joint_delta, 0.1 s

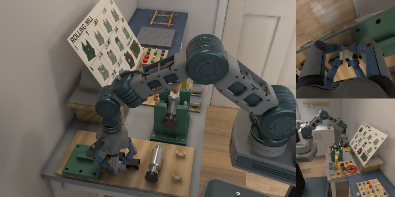R joints -86 66 45 83 0 52 76, 507 318 42, 0 0 -100, 55 -84 0, 45, tips 0 -32 157, 32 0 158, 0 32 158, -31 0 158. Torso joints 592. Base. Camera 156 875 849, 30 -71 -63, -92 -39 0

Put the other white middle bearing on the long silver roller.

R500500500500500500500484t500505498i491500496m500491496r509500496 B500500500
